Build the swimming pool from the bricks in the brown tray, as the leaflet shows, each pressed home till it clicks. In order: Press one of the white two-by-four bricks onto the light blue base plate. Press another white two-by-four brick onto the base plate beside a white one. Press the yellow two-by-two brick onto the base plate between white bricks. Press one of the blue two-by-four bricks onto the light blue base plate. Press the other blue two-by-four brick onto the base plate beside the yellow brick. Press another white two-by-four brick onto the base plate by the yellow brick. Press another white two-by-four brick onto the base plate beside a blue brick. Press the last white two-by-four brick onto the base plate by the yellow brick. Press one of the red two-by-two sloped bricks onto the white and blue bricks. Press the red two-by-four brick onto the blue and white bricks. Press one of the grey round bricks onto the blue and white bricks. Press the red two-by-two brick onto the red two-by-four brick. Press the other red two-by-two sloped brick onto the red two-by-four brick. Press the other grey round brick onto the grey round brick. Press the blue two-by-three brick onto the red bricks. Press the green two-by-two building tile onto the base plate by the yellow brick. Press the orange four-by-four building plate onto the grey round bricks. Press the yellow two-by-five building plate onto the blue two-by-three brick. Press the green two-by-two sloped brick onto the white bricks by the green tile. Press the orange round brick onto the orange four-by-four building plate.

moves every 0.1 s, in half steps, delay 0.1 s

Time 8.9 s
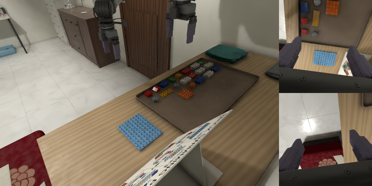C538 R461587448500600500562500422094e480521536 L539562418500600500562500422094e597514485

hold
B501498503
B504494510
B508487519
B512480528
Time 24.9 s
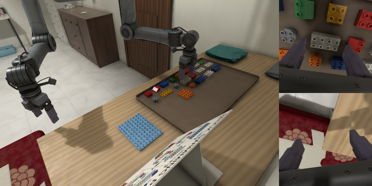C538 R392623376500600500591500459094e371571463 L561630452500600500578500563076e483574499

hold
hold
R500502500
hold
L500506500
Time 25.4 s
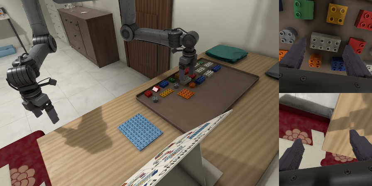C538 R392623376500600500591500459094e371571463 L561631452500600500578500563076e483574499

L500514500
L500524500
L500532498
L500526498500500500478
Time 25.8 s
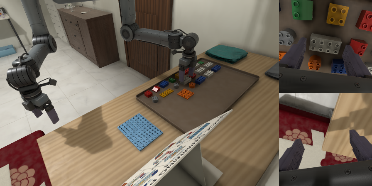C538 R392623375500600500591500459094e371571463 L561634452500600500578500563076e483574499

L500512500
hold
hold
hold
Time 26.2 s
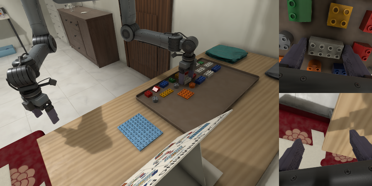C538 R392623375500600500591500459094e371571463 L561637452500600500578500563067e484574498

hold
L500492500
L500476500
L500462500
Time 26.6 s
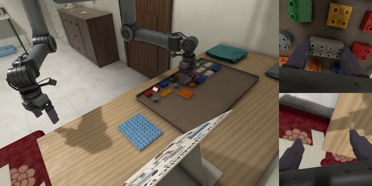C538 R392623375500600500591500459094e371571463 L561636452500600500578500563062e484574499

L500456498500502500500
L497460482500506502500
L496468454500514502500
L490476419500526500500
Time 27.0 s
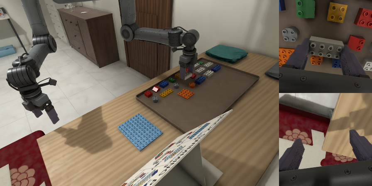C538 R392624376500600500591500459094e371571463 L561627451500600500579500561062e484574498

L485484390500536500500
L476490376500542500500
L468494373498544500500
L462498375498544500500
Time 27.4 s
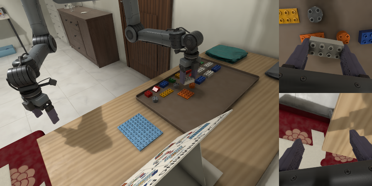C538 R392623375500600500591500459094e371571463 L557624428500600501592500539062e492574491

L455500380498544500500
L449498386498544500500
L442500389500544500500
L436502395500544502500
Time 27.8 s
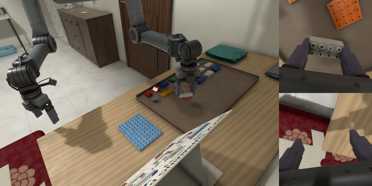C538 R392623375500600500591500459094e371571463 L546623402500600500600500506062e498572478

L430502398498544502500
L421504402498544500500
L417508407498544500500
L411510413498544502500
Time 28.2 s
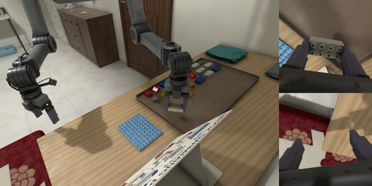C538 R392623375500600500591500459094e371571463 L530624379500600500596500471062e500567464

L404514416500544502500
L398518420500544500500
L392520423498544500500
L401522438498538500500
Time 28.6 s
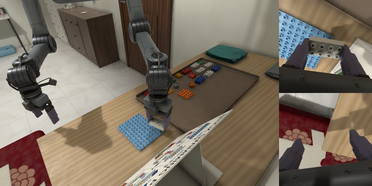C538 R392623375500600500591500459094e371571463 L509627360500600501580500440062e498559448

L421524454500530502500
L448522472500518502500
L477514488500508500500
L494510500
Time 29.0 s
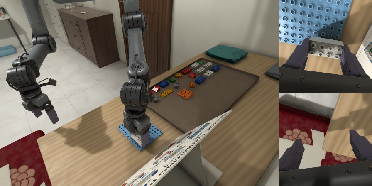C538 R392623375500600500591500459094e371571463 L491632349500600500564500424062e493548435

hold
hold
hold
L500508500
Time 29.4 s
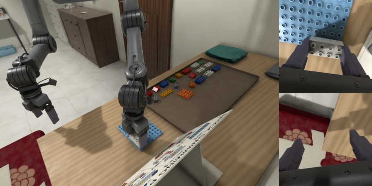C538 R392623375500600500591500459094e371571463 L490633349500600500564500423062e492547434

L502514500
L500510500
L500506500
hold
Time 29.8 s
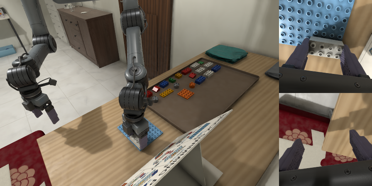C538 R392623375500600500591500459094e371571463 L490635349500600500564500423062e492545432

L500502500
hold
L502502500
hold
L500506502
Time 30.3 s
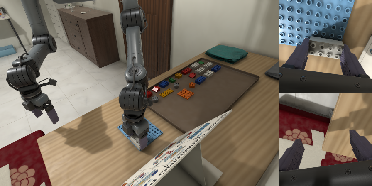C538 R392623375500600500591500459094e371571463 L490636349500600500564500423062e492545432

L500514506
L499520508
L499526512
L499528512
L499524514
